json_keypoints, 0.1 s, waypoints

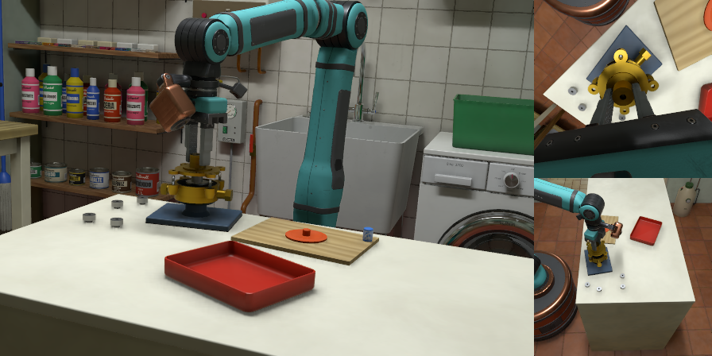R 528 -10 125, 0 0 -100, 22 98 0, 32. Camera 1495 763 351, -83 -52 -21, -54 84 6
{"arm": {"points": [528.1, -10.1, 245.2, 522.7, -35.5, 125.2, 534.1, 15.1, 125.2]}}

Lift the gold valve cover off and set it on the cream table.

{"arm": {"points": [538.7, -8.0, 283.4, 537.1, -18.2, 163.4, 541.3, 1.4, 163.3]}}
